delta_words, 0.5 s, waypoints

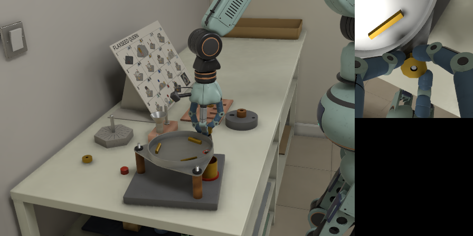R 59 529 1078, 0 100 -1, 24 1 97, 23, tips 0 -19 145, 18 -3 143, -4 20 142. Base. Camera 647, -2 41 91, 100 5 0

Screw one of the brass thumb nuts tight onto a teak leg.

R up 17 away 1 ccw 14 open 6t500496501i503501501m497502501 B500500500
